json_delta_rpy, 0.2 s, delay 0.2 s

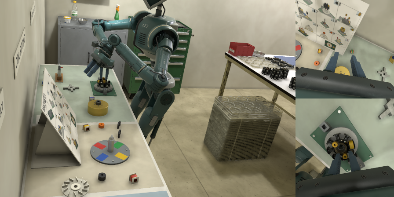R 340 26 928, 0 0 -100, 90 -43 0, 24. L 480 370 1093, 61 15 -78, 24 -97 1, 36. Base. Camera 643 1778 1649, -30 -85 -42, -95 27 14

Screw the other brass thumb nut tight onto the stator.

{"right": {"position": {"x": -0.4, "y": 0.2, "z": 0.3}, "rotation": {"roll": 0.0, "pitch": -0.1, "yaw": 25.3}}}
